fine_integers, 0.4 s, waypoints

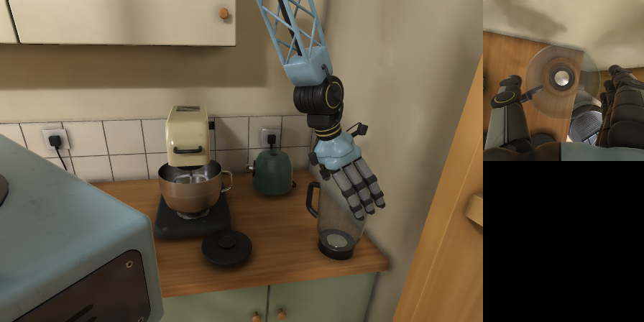R 784 -82 1103, 33 -26 -91, -60 -80 1, 152, tips 0 -92 176, 30 90 178, 0 90 178, -30 90 178. Camera 102 -230 1454, 75 54 -39, 59 -81 1
78409,-8242,110272,27855,-9276,6097,15230,0,-9245,17600,3034,9028,17817,0,9025,17818,-3034,9030,17816

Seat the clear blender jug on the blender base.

78331,-8217,109013,27863,-9285,6121,15230,0,-9233,17606,3034,9011,17824,0,9011,17824,-3034,9011,17824
